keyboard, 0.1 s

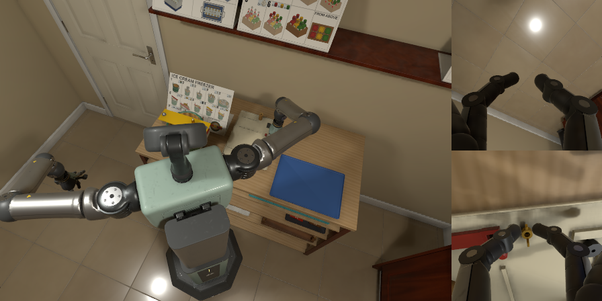R 331 1293 888, -2 100 -7, -35 -8 -93, 13, tips 0 -16 145, 23 102 129, 0 14 146, -23 102 129. L -757 1274 532, -1 100 0, 19 1 -98, 19, tips 0 19 145, 23 -102 129, 0 -17 147, -23 -103 129. Base. Camera 1327, 2 85 53, 100 -3 0

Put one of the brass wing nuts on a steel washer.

R> f3 s1
